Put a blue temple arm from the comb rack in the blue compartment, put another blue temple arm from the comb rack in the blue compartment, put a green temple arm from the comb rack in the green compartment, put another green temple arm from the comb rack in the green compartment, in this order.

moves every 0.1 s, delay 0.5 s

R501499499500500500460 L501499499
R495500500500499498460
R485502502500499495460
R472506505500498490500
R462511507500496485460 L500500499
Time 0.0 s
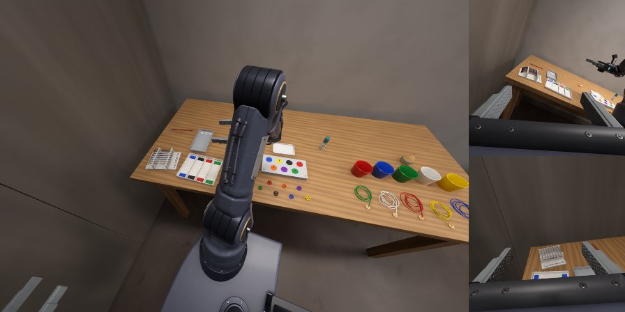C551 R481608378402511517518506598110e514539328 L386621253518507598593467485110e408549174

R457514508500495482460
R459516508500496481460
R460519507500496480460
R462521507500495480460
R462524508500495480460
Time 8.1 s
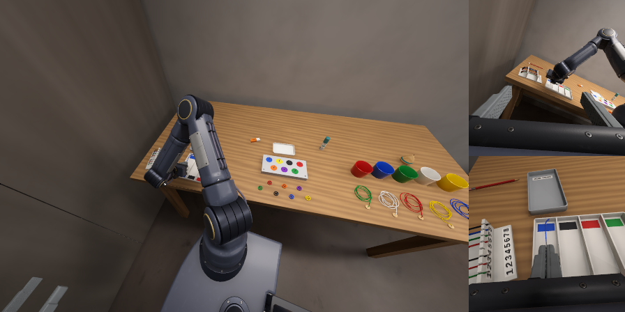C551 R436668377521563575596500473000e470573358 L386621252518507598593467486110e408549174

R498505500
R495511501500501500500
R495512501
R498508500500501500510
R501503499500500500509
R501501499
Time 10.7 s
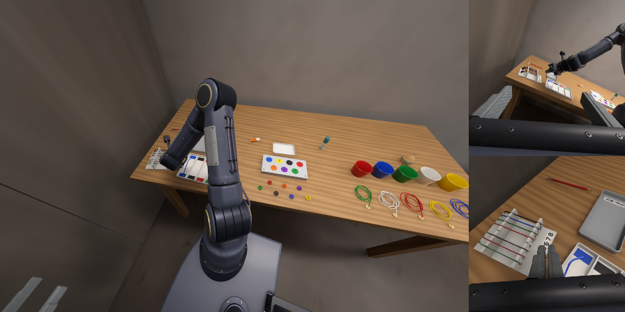C551 R421657385467568565587495549004e489556352 L386621253518507598593467485110e408549174

R473503515497467498500
R479509511497475499500
R487512507498484499500
R493511503499492500500
R497508501
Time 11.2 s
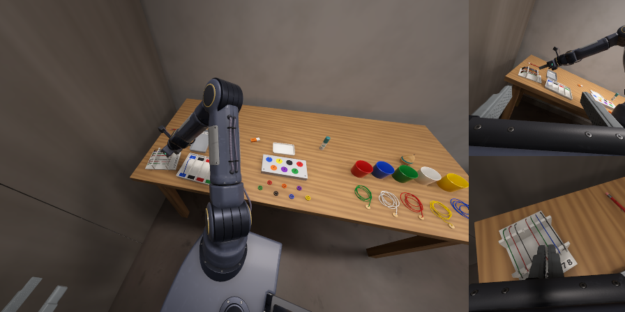C551 R408658393439573530542497591004e492557352 L386621253518507598593467485110e408548174

R500505500
R500502499
R500500499
hold
hold
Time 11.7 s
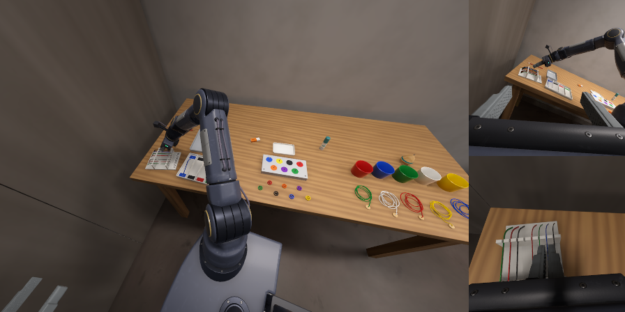C551 R398662398435576502504500600004e483567358 L386621252518507598593467486110e409548174

R501499499
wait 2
R501500499
R500502499
R500503499
R500503499
R501504499
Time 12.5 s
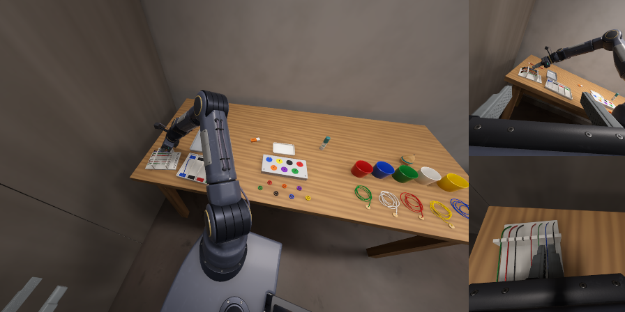C551 R398664398434575502504500600004e483568359 L386621252518507598593467485110e409548174

R501504499
R501504499
R501503499
R501502499
hold
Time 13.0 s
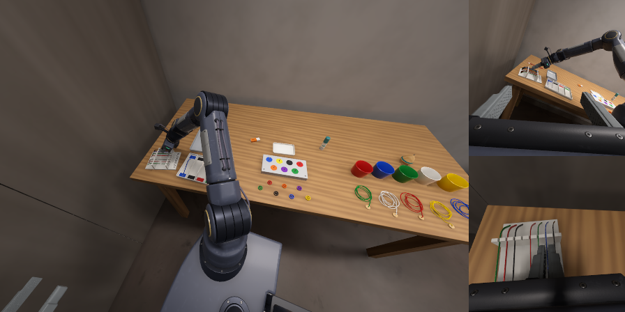C551 R398665398434575502504500600004e483569359 L386621252518507598593467485110e409548174

hold
R501499499500499500495
hold
hold
hold
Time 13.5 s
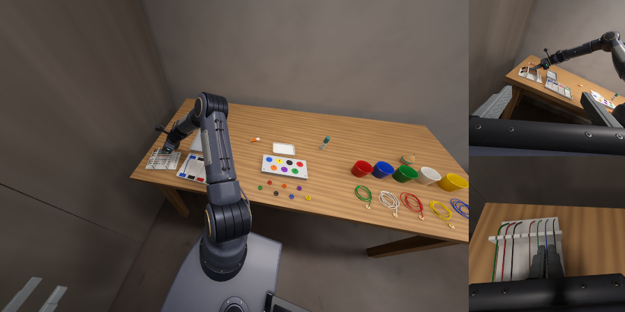C551 R398668398434575502504500600004e482571360 L386621252518507598593467485110e409548174

hold
hold
R500492499
R501484499501501500500
R503472498501506500500
R506466496501512501500
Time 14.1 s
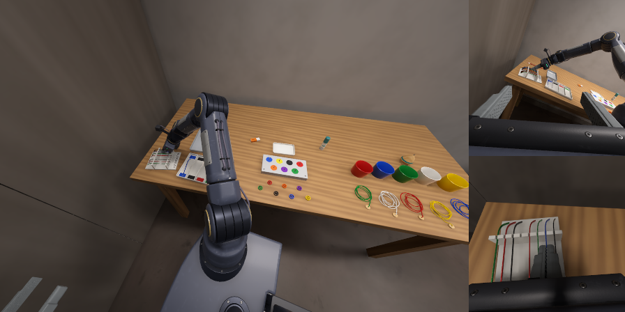C551 R398668398434575502503500600001e482571360 L386621252518507598593467485110e409548174

R514470491502522502500
R525481486503532503500
R531492483504537503500
R532498483504539502500e513486490
R530500484504539502500e498492493
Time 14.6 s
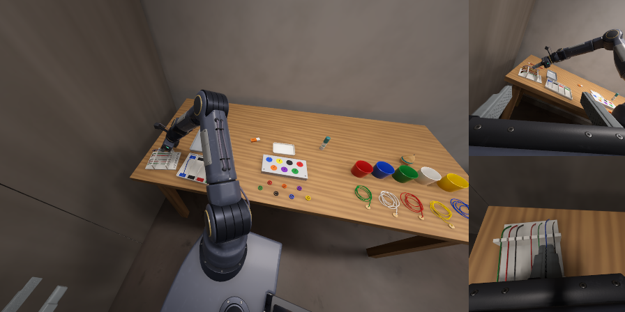C551 R399662398435575504506500600000e483566358 L386621252518507598593467485110e409548174

R527500484504538503500e488496496
R529501485504538503500
R530502484504539502500
R530504483504539502500
R529507483504539502500
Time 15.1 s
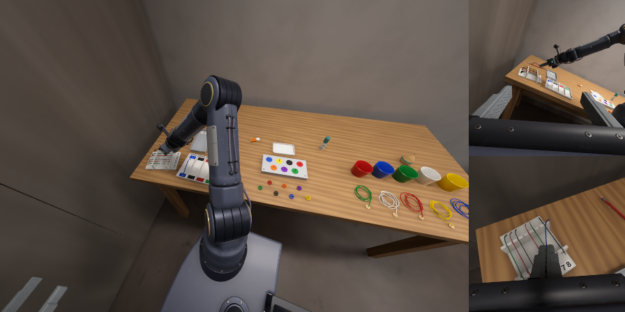C551 R410654392445572542557496582000e492553349 L386621253518507598593467485110e408548174

R529514484504539503500
R525521485504536503500
R517526489503528502500
R509527494502517501500
R503520498501508500500
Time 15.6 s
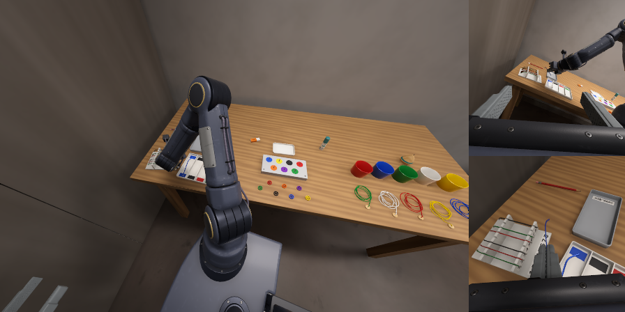C551 R425655383482566573596496527000e483554348 L386621253518507598593467485110e408549174

R501511499
R500504500
hold
hold
hold
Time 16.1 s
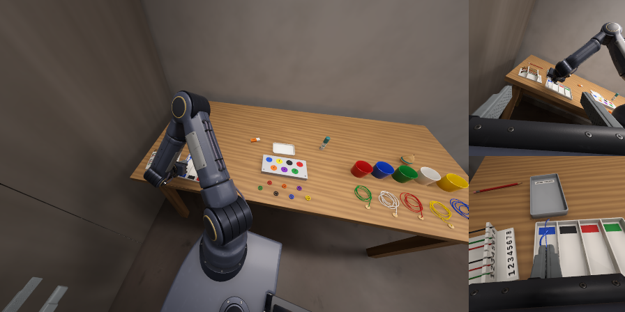C551 R436665377520562576597500474000e468567354 L386621252518507598593467486110e409549174

R501506499
R501511499
R501512499e496513505
R500508499500500500510
R500504500500500500509
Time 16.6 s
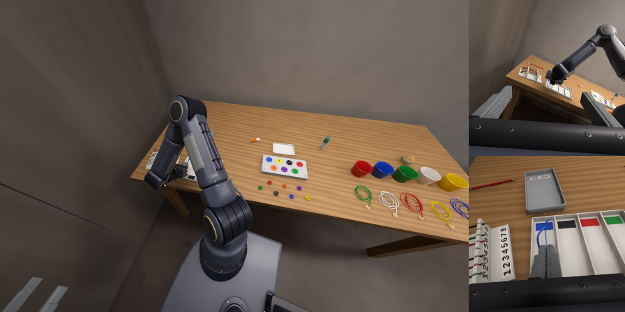C551 R436669377522561576596500472000e465570355 L386621252518507598593467485110e408549174

hold
hold
hold
hold
R501499499
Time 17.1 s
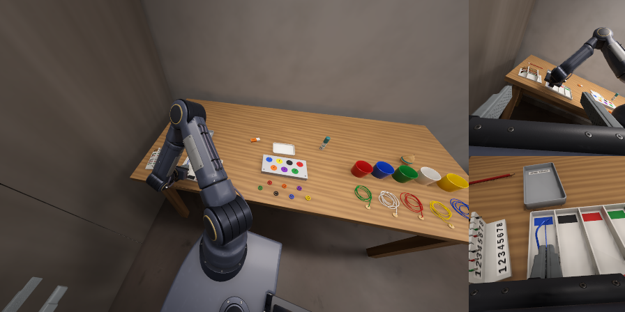C551 R436673377522561576596500472000e464574356 L386621252518507598593467485110e408549174

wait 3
R501491500
R500481500499497500503
R497473500498486499503
R494470500497475498503
R487473500497468498503
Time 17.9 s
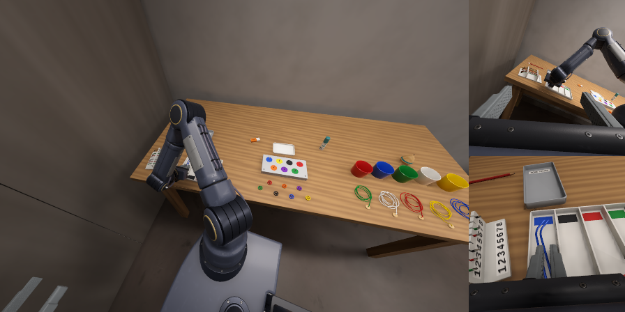C551 R436673377522561576596500472009e464575356 L386621253518507598593467485110e409549174

R481479500497466498503
R476486500496465497495
R474491500496465497500
R474496500496465498500
R474499500496465498500
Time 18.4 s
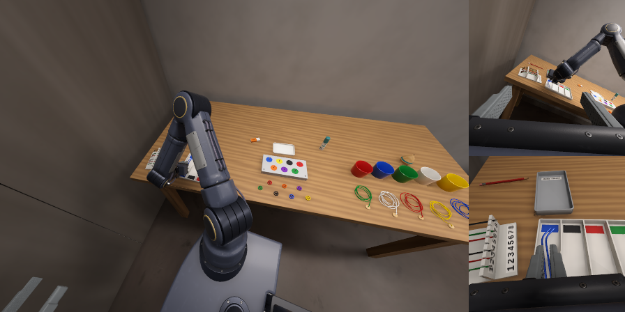C551 R435664377509563577599498489009e471564353 L386621252518507598593467485110e409549174

R474499500496465498500
R474500499496465497500
R473500499496465497500
R473500500496465498500
R472501500496466498500
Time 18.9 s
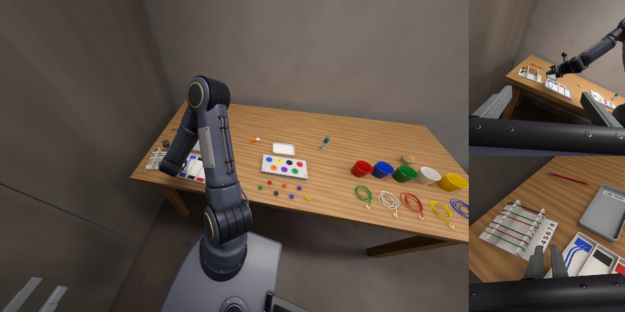C551 R422657378467569565587495549012e485553347 L386621253518507598593467485110e408549174

R472504500496468498500
R476509499497475498500
R484512499498484499500
R492511499499492500500
R498508500
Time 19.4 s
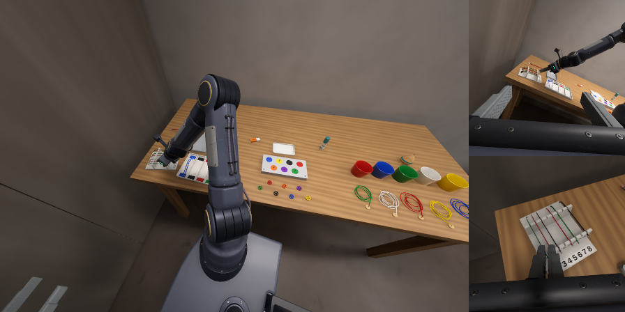C551 R408658377440574530540496591004e491553349 L386621253518507598593467485110e408549174

R500505499
R500502499
hold
R501500499
hold
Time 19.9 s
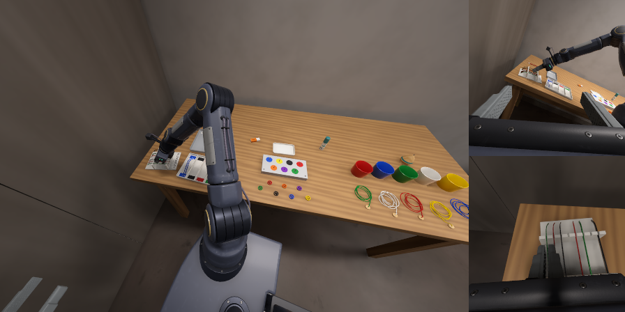C551 R398662377436577502503500600004e487562355 L386621252518507598593467486110e409549174

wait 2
R501500499
R501502499
R501503499
R500503500
R500503500
R501504500
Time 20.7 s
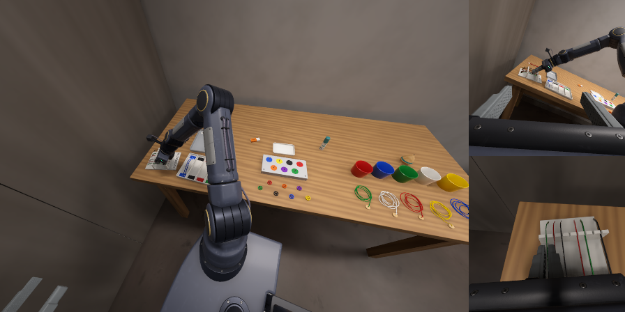C551 R397664377436577502503500600004e487563356 L386621252518507598593467485110e408549174

R501504499
R501504499
hold
R501501499
hold
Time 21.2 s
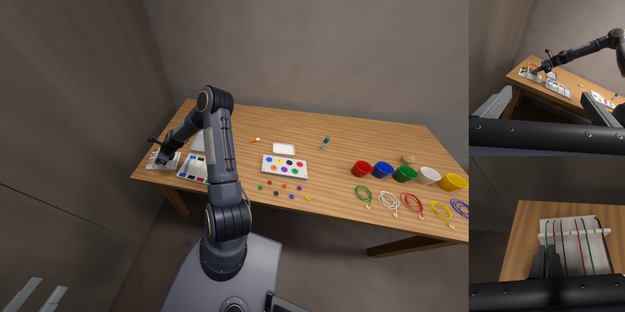C551 R397666377436577502503500600004e486565357 L386621252518507598593467485110e408549174

R501499499500500500495
hold
hold
hold
hold
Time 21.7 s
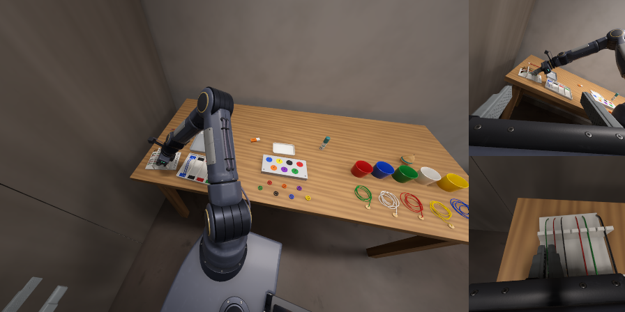C551 R397668377436577502503500600004e486566358 L386621252518507598593467485110e408549174

hold
R501493500
R501486500
R502474499500502500500
R507467498501507501500
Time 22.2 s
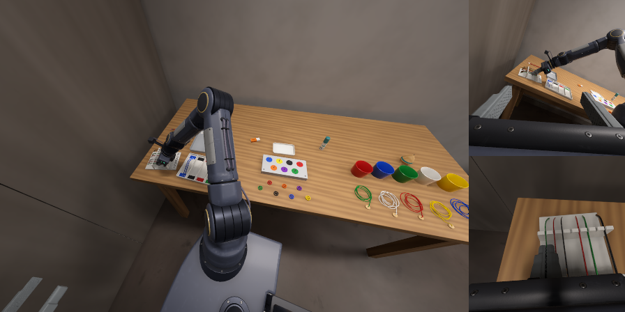C551 R398668377436577502503500600000e486566358 L386621252518507598593467485110e408549174

R522471496502517502500
R539484495503527502500
R548496494503532502500
R549502494503535502500
R547506494503535502500
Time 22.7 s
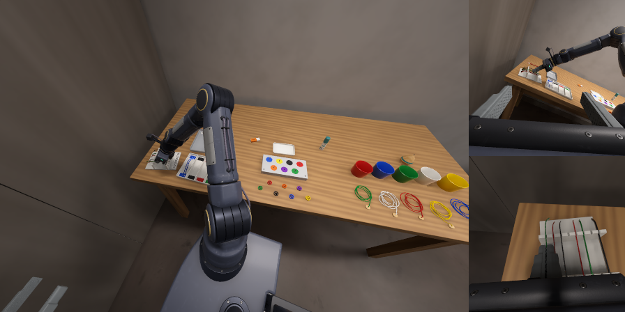C551 R398661377436577503505500600000e487562355 L386621252518507598593467485110e408549174

R545506494504535502500e500499499
R545506494504535503500e493503503
R543505494504535503500e489506508
R544505494503535503500
R545506494503536502500
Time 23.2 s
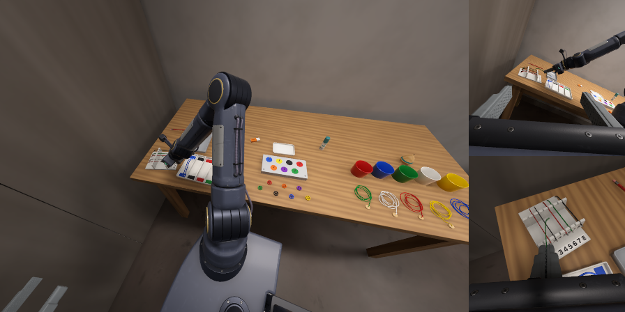C551 R418656375444574538553496585000e498551346 L386621253518507598593467485110e408549174

R545506494504535502500
R546507492504535502500
R550509492503535502500
R550512492503533502500
R539515493502523501500
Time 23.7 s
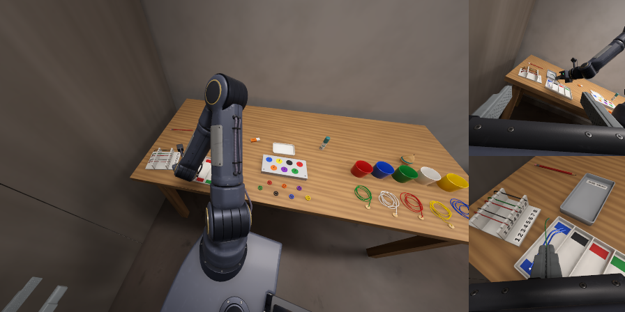C551 R441659372475568569593496537000e495552348 L386621253518507598593467485110e408549174

R526517495501513501500
R513514498501505500500
R505509499e498514509
hold
R501502500
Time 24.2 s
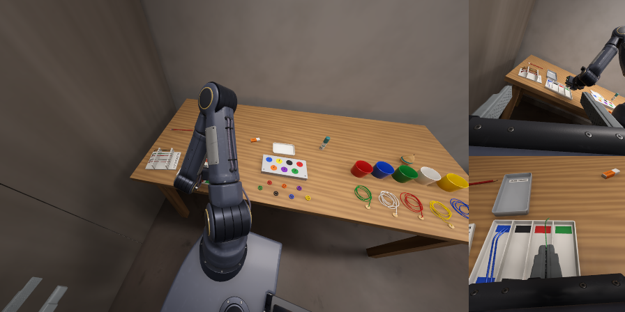C551 R466663368516564575598500479000e489561355 L386621253518507598593467485110e408549174

hold
hold
R500499499
hold
R500500499
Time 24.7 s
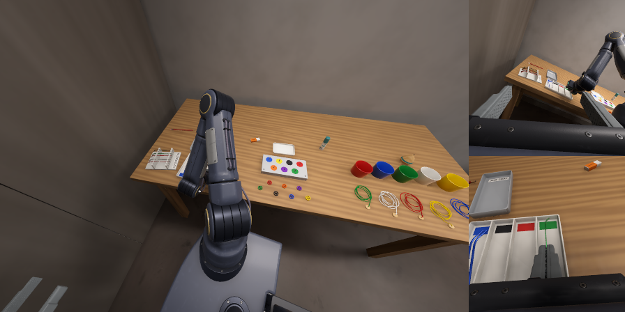C551 R470668367522563574596500472000e487569360 L386621253518507598593467485110e408549174

R501506500
R501511500
R500512500
R500508499500500500510
R501504499500500500509
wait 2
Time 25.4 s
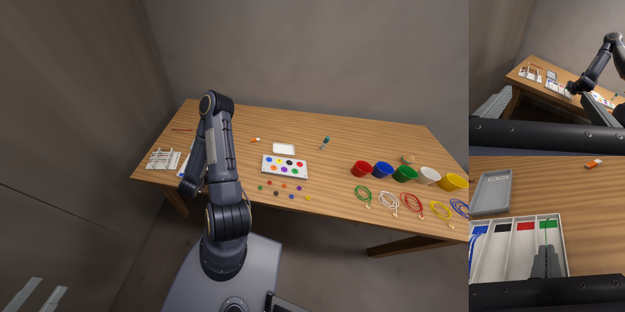C551 R470670367522563574596500472000e487570361 L386621253518507598593467485110e408549174

hold
hold
hold
hold
R500490499
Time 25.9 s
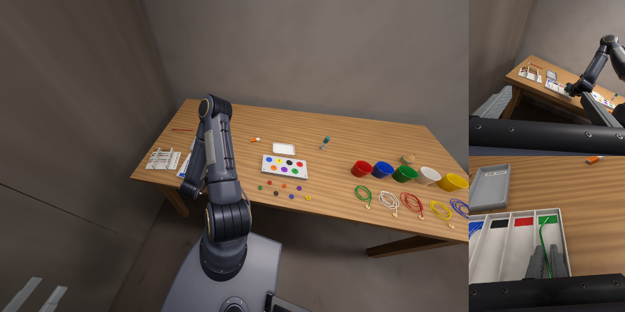C551 R470673367522563574596500472010e485575363 L386621253518507598593467485110e408549174

R498480500500497500503
R485473505499487500503
R471472512498477499503
R458479517497469498503
R451488519497465498503
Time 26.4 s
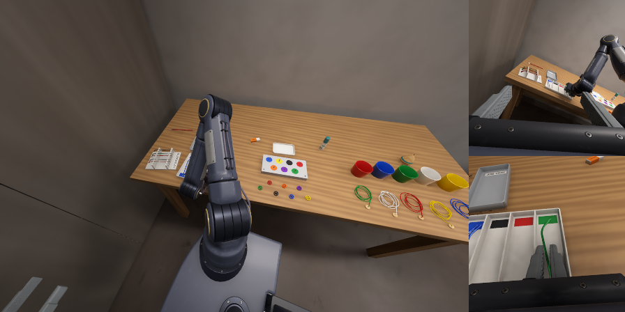C551 R470673367522563574596500472009e485575363 L386621253518507598593467485110e408549174

R450494519497463498495
R452496519497463498500e518489490
R452496518497462498500
R454496516496463498500
R453496516496463498500
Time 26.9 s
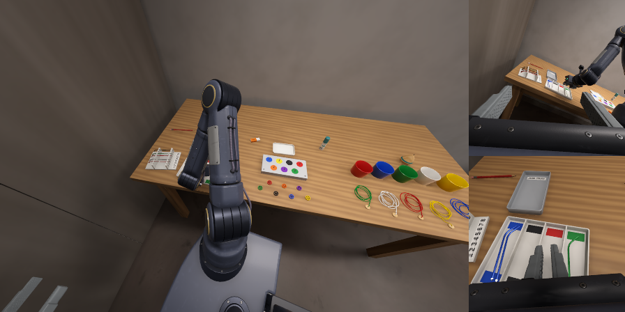C551 R457662373496566575600497507012e492558353 L386621253518507598593467485110e408549174

R453496517497463498500
R453496517497463498500
R452496517496464498500
R451497518496465498500
R453500517497469498500
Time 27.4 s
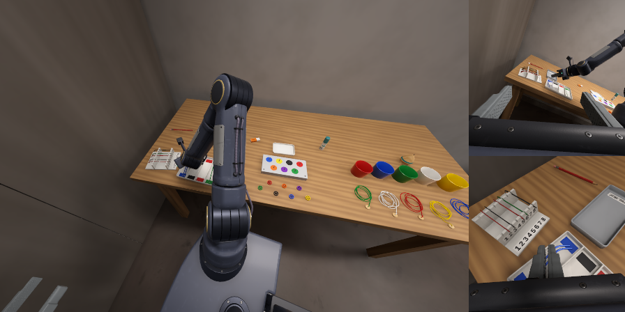C551 R432660382455571555575496566004e499552348 L386621253518507598593467485110e408549174

R465506513498478499500
R475511508499486500500
R488512503499494500500
R496508501500498500500
R500504500
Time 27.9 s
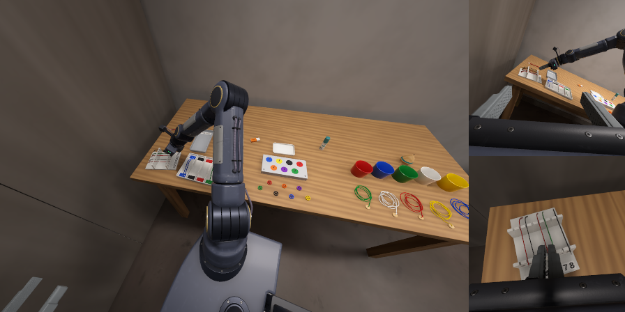C551 R407658391436575515521498598004e497560354 L386621252518507598593467486110e408549174

R501503499
hold
hold
hold
hold
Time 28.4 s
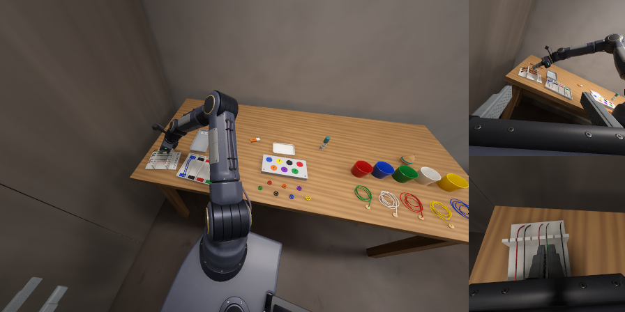C551 R398663395435576502503500600004e490571361 L386621252518507598593467486110e408548174

R501501500
R501503500
R501504500
R500503499
R500503499
R500503499
R501504499
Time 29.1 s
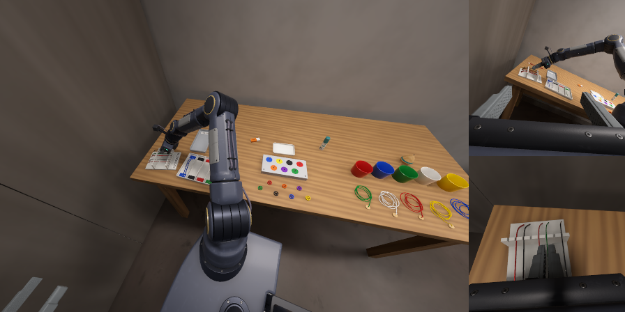C551 R398664395435576502503500600004e490572362 L386621252518507598593467485110e408549174

R501504499
hold
hold
R501498499500500501495
hold
